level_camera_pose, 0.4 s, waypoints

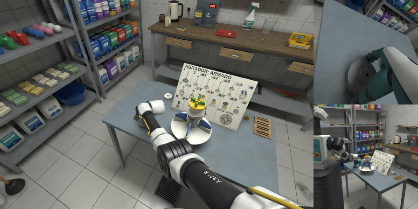R -66 711 586, 0 100 0, -55 0 84, 96, tips 15 -9 124, 24 104 125, 6 103 125, -10 40 66, -21 39 59. Base. Head -18 42. Camera 733, 1 70 72, 100 -1 0
R484678397500600500445500584096t500500500i500500500m500500500r500500500l500500500 B500500500 E500500

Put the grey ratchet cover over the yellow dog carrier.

R484678396500600500445500584062t499513501i500488500m500488500
